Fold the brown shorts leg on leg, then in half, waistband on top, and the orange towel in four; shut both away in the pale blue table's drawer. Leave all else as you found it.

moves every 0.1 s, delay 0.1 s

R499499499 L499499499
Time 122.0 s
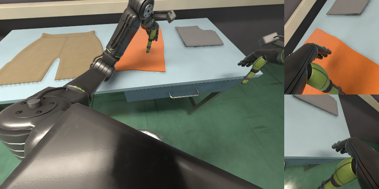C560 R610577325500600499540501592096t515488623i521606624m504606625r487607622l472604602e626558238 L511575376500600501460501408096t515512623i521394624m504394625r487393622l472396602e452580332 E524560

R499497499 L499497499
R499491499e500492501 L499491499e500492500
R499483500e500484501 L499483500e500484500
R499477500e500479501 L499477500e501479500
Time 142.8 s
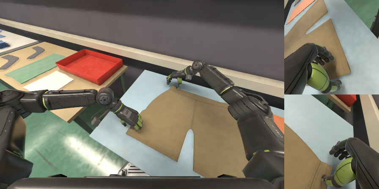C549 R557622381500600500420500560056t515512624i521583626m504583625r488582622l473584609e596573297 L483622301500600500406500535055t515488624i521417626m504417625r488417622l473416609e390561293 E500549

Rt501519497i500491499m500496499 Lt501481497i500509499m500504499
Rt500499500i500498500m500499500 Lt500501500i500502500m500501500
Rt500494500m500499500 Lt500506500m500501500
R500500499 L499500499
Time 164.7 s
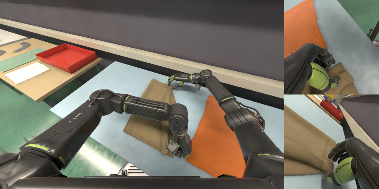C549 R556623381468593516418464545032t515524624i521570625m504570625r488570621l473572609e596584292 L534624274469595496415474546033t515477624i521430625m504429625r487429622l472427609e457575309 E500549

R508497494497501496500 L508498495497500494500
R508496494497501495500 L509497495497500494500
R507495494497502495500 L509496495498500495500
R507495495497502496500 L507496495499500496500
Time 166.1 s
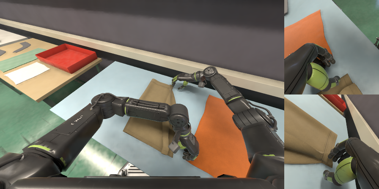C549 R562621378478597511417476550031t515524624i521570625m504569625r488570621l473572609e601581290 L541622272480597490413487548032t515477624i521430625m504429625r487429622l472427609e458579307 E500549

hold
R501491496498502497500 L500492500501499498500
R504482493496504494500 L500484502501498496500
R507473491495506493500 L499476504501497494500e492487507
R509469489494509491500e515478497 L498471507502495493500e488476511
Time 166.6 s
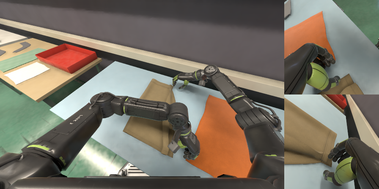C549 R564617376484598508418483554031t515524624i521570625m504569625r488570621l473572609e605577289 L541618272484598491412490546032t515477624i521430625m504429625r487429622l472427609e456577309 E500549

R509467489494511491500e515476496 L495470512502492494500e483472512
R508468491495512492500 L493472516502490494500e481470510
R507475493496511494500 L492477516501490496500e481478507
R504482495498509497500 L493484512500492497500e486489503
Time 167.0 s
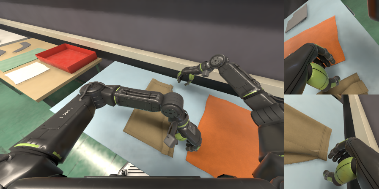C549 R569603373498600501427497568031t515524624i521570625m504569625r488570621l473572609e610567287 L540605279495600493406497534032t515477624i521430625m504429625r487429622l472427609e447564313 E500549

R502491497 L496492506
R500495499500501499500
R499498499
hold
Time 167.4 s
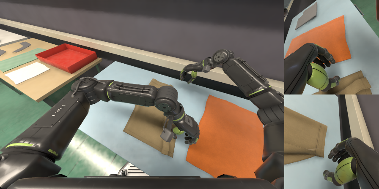C549 R570600372500600500431500573031t515524624i521570625m504569625r488570621l473572609e611566286 L539603281497600492404499529032t515477624i521430625m504429625r487429622l472427609e445564313 E500549

hold
hold
hold
R498498499
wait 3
R496499496500499500500 L490499506500498500500
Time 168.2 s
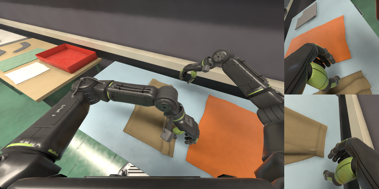C549 R570600372500600500431500573031t515524624i521570625m504569625r488570621l473572609e611566287 L539603281497600492404499529032t515477624i521430625m504429625r487429622l472427609e446564313 E500549

R493499494500498500500 L480499513501495500500
R490499491500497500500 L469499521501493500500
R487500489500495500500 L462499526501492500500
R487500488500495500500 L459499529501491500500
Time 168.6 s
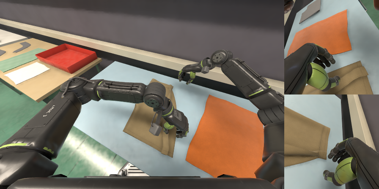C549 R567600369500600500428500570031t515524624i521570625m504569625r488570621l473572609e611567286 L529603289497600493402499521032t515477624i521430625m504429625r487429622l472427609e436564313 E500549

R487500488500495500500 L460499529501490500500
R488500488500495500500 L460500528501490500500
R488500488500495500500 L460500528501491500500
R487500488500495500500 L459499529502491501500e461494484
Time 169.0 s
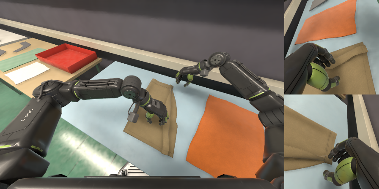C549 R562601364500600500423500564031t515524624i521570625m504569625r488570621l473572609e612568285 L512603302499600494400499506032t515477624i521430625m504429625r487429622l472427609e416564308 E500549

R486500488500495500500 L459499528502491501500e463494482
R487500488500495500500 L458499529501490500500e466495480
R487500489500495500500 L459499529501490500500
R487501488500495500500 L459499529501491500500
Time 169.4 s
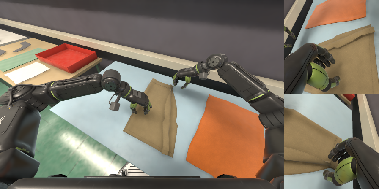C549 R556601360500600501418500558031t515524624i521570625m504569625r488570621l473572609e613568284 L494602315499600496400499491032t515477624i521430625m504429625r487429622l472427609e399561300 E500549

R487500488500495500500 L460499529501491500500
R487500488500496500500 L460500529501491501500
R487500488500495500500 L460499528501491501500
R487500489500495500500 L459499528502490500500
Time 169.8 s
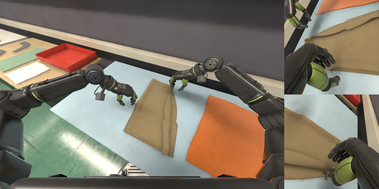C549 R550602354500600501414500551031t515524624i521570625m504569625r488570621l473572609e613569284 L474602330500600497403499476032t515477624i521430625m504429625r487429622l472427609e386560289 E500549

R487500489499495500500 L460499528502490500500
R488500488499495500500 L460499529501491500500
R488500489500495500500 L461499528501491500500e492494491
R490500491 L468499522501492501500e494495493
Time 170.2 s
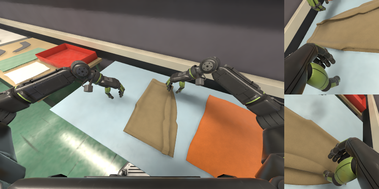C549 R545602349500600500410500544031t515524624i521570625m504569625r488570621l473572609e612570284 L456602343501600499408500462032t515477624i521430625m504429625r487429622l472427609e381559283 E500549

R493500493500498501500 L478499515501495501500
L489500507501498500500
R500499498500499500500
hold
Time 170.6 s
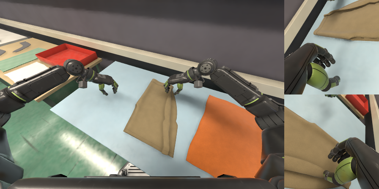C549 R543603348500600500409500542031t515524624i521570625m504569625r488570621l473572609e612571284 L450603347500600500409500458032t515477624i521430625m504429625r487429622l472427609e380559281 E500549

hold
hold
hold
R501499500 L501499499
L502498500
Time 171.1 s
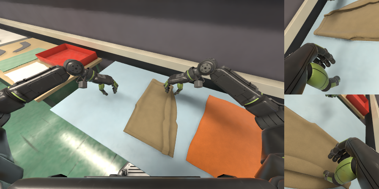C549 R543603348500600500409500542031t515524624i521570625m504569625r488570621l473572609e612571284 L450603347500600500409500458032t515477624i521430625m504429625r487429622l472427609e380559281 E500549

R501499499
L500499499
hold
hold
B499502496
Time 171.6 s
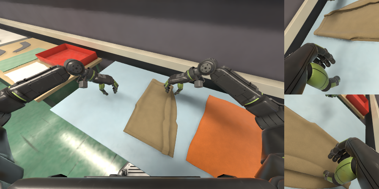C549 R543603348500600500409500542031t515524624i521570625m504569625r488570621l473572609e612571284 L451603347500600500409500458032t515477624i521430625m504429625r487429622l472427609e380559282 E500549

B496506486
B491513471
B487519456
B484525444
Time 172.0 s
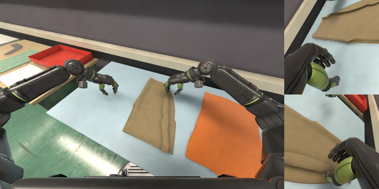C549 R543603347500600499409500542031t515524624i521570625m504569625r488570621l473572609e612571283 L450603347500600500409500458032t515477624i521430625m504429625r487429622l472427609e379559281 E500549

B481529436
B480531432
B480531431
B481530432
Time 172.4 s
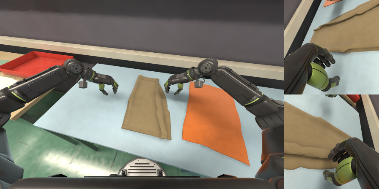C549 R543603348500600500409500542031t515524624i521570625m504569625r488570621l473572609e612571289 L450603348500600500409500458032t515477624i521430625m504429625r487429622l472427609e380559280 E500549

B483527439
B486523449
B489518460
B492511475
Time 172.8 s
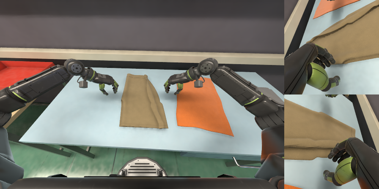C549 R543603348500600500409500542031t515524624i521570625m504569625r488570621l473572609e613571287 L451603348500600500409500458032t515477624i521430625m504429625r487429622l472427609e381560281 E500549

B496504490
hold
hold
hold
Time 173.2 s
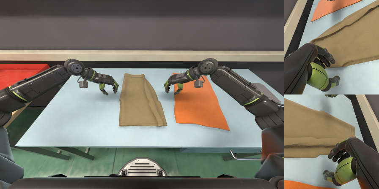C549 R543603348500600500409500542031t515524624i521570625m504569625r488570621l473572609e612571284 L451603348500600500409500458032t515477624i521430625m504429625r487429622l472427609e380559282 E500549

hold
hold
R493498498500496498500t500487500i500513500m500513500r500513500l500513500
R486499499500492497500t500476500i500525500m500520501r500524500l499524497
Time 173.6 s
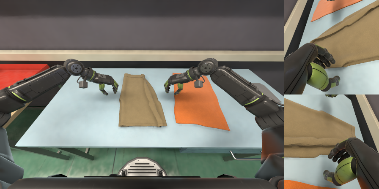C549 R543603348500600500409500541032t515523624i521570625m504569625r488570621l473573609e612571284 L451603347500600500409500458032t515477624i521430625m504429625r487429622l472427609e380559282 E500549

R479499500500488495500t500470500i500530500m500529501r500529502l498529493
R475499500499484494500t500477499i500521499m500526500r500524500l500519493
R473498500499484493500t500486498 L500499499
R474498500499485493500i500505499r500506498
